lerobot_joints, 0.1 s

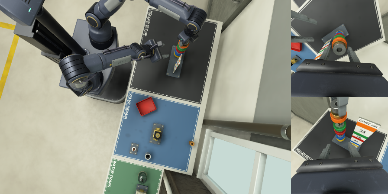R joints -57 29 -21 110 -33 11 30, 473 89 208, 58 41 -70, 57 -82 0, 56. L joints -14 40 4 55 -21 91 160, 569 150 262, 0 0 -100, 60 80 0, 54. Torso joints 464. Base. Camera 451 -285 1252, -2 9 -100, 97 23 0
{"right_j1.pos": -56.7, "right_j2.pos": 28.5, "right_j3.pos": -20.7, "right_j4.pos": 109.7, "right_j5.pos": -32.7, "right_j6.pos": 11.5, "right_j7.pos": 29.9, "right_grip.pos": 51, "left_j1.pos": -13.8, "left_j2.pos": 39.5, "left_j3.pos": 3.7, "left_j4.pos": 54.9, "left_j5.pos": -21.5, "left_j6.pos": 91.4, "left_j7.pos": 160.3, "left_grip.pos": 49, "t1.pos": 464.0, "forward.pos": 0.0, "left.pos": 0.0, "turn_left.pos": 0.0}

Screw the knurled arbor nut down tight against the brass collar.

{"right_j1.pos": -56.7, "right_j2.pos": 28.5, "right_j3.pos": -20.8, "right_j4.pos": 109.7, "right_j5.pos": -32.7, "right_j6.pos": 11.5, "right_j7.pos": 29.9, "right_grip.pos": 51, "left_j1.pos": -13.9, "left_j2.pos": 39.5, "left_j3.pos": 3.7, "left_j4.pos": 54.9, "left_j5.pos": -21.4, "left_j6.pos": 91.5, "left_j7.pos": 160.3, "left_grip.pos": 13, "t1.pos": 464.0, "forward.pos": -0.1, "left.pos": 0.0, "turn_left.pos": 0.0}
